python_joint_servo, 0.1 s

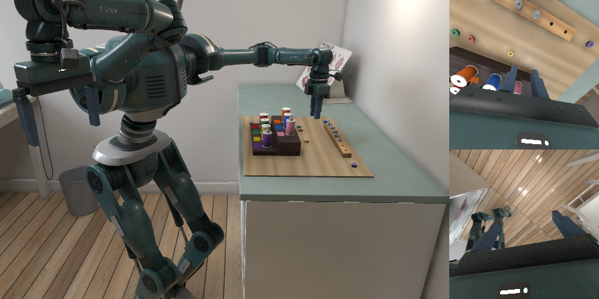R joints 122 -11 85 94 57 98 92, 340 -486 338, 0 0 -100, 0 -100 0, 110. L joints 75 74 -69 96 -93 97 -114, 436 431 136, 0 -1 -100, 70 -71 0, 29. Torso joints 374. Base. Camera 934 -822 568, -54 74 -40, 81 59 0
right.servo_j([2.130, -0.186, 1.475, 1.646, 1.002, 1.710, 1.613])
right.gripper.move(0.110)
left.servo_j([1.309, 1.290, -1.203, 1.676, -1.622, 1.693, -1.996])
left.gripper.move(0.029)
torso.move(0.374)
base.move(0.000, 0.000, 0.000)

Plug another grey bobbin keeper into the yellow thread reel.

left.servo_j([1.285, 1.201, -1.221, 1.450, -1.680, 1.638, -2.139])
